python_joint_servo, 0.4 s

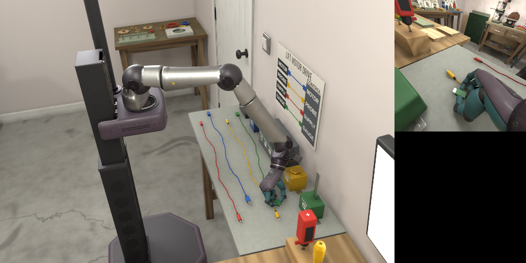R joints 20 88 -4 55 135 -61 -2, 514 -351 -3, 16 -42 -89, -93 -36 0, 4, tips 17 33 106, 18 60 108, 6 43 65, -10 40 59, -21 40 53. Torso joints 827. Base. Camera 83 -1287 1044, 12 82 -56, 98 -19 -7
arm.servo_j([0.355, 1.532, -0.062, 0.965, 2.359, -1.071, -0.037])
arm.gripper.move(0.004)
arm.move_thumb(0.017, 0.033, 0.106)
arm.move_index(0.018, 0.060, 0.108)
arm.move_middle(0.006, 0.043, 0.065)
arm.move_ring(-0.010, 0.040, 0.059)
arm.move_little(-0.021, 0.040, 0.053)
torso.move(0.827)
base.move(0.000, 0.000, 0.000)

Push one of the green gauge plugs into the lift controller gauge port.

arm.servo_j([0.354, 1.523, -0.062, 0.976, 2.359, -1.068, -0.035])
arm.gripper.move(0.000)
arm.move_thumb(0.020, 0.054, 0.093)
arm.move_index(0.023, 0.039, 0.094)
arm.move_middle(0.006, 0.046, 0.063)
arm.move_ring(-0.011, 0.042, 0.057)
arm.move_little(-0.021, 0.041, 0.051)
